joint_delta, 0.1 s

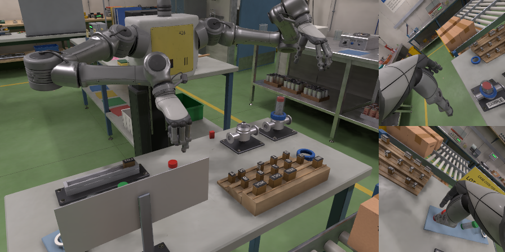R joints 57 73 -59 126 48 -75 75, 629 -287 127, -1 0 -100, 100 -9 -1, 12, tips 15 31 134, 16 71 136, 7 47 80, -11 43 71. L joints 51 68 -22 128 65 -99 57, 598 311 273, 0 0 -100, -100 0 0, 104, tips 9 10 133, 25 -112 135, 7 -113 135, -11 -113 131. Torso joints 694. Base. Camera 1262 -679 548, -75 50 -44, 56 83 -1

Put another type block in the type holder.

R542422480441488467506501t500500500i500500500m500500500r500500500 L500500501500501501500500 B500500500
